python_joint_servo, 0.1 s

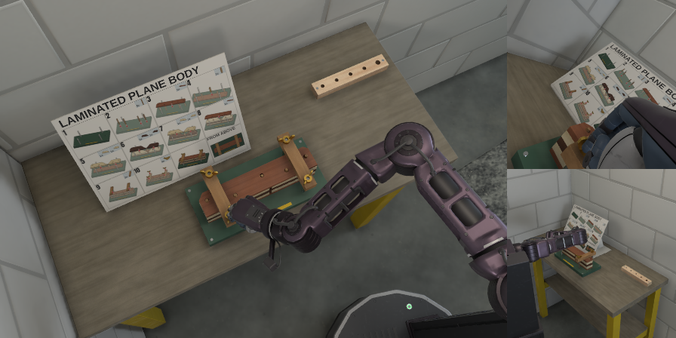R joints 72 77 -94 106 21 -65 101, 504 -439 133, 26 -15 -95, 67 -68 29, 0, tips 18 37 68, 13 48 105, 5 36 63, -9 34 55, -19 33 51. Torso joints 721. Base. Camera 529 -175 1177, -8 -34 -94, -98 19 1
arm.servo_j([1.262, 1.349, -1.634, 1.855, 0.375, -1.130, 1.767])
arm.gripper.move(0.000)
arm.move_thumb(0.018, 0.037, 0.068)
arm.move_index(0.013, 0.048, 0.105)
arm.move_middle(0.005, 0.036, 0.063)
arm.move_ring(-0.009, 0.034, 0.055)
arm.move_little(-0.019, 0.033, 0.051)
torso.move(0.721)
base.move(0.000, 0.000, 0.000)

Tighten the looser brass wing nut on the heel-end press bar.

arm.servo_j([1.306, 1.385, -1.597, 1.905, 0.433, -1.174, 1.701])
arm.gripper.move(0.002)
arm.move_index(0.010, 0.067, 0.107)
arm.move_middle(0.005, 0.036, 0.062)
base.move(0.000, 0.000, -0.001)
